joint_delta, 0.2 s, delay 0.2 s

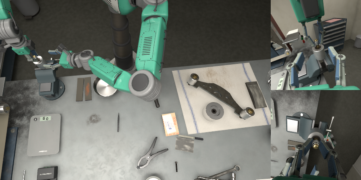R joints 120 -2 46 79 134 60 96, 542 -22 227, 0 -2 -100, -65 -76 1, 19. L joints 86 43 66 124 151 -32 -71, 498 42 234, 60 -78 -20, -79 -61 0, 66. Torso joints 486. Base. Camera 500 662 1010, -24 -24 -94, -72 70 0

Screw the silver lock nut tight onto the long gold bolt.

R504496492499511495549481 B500500500
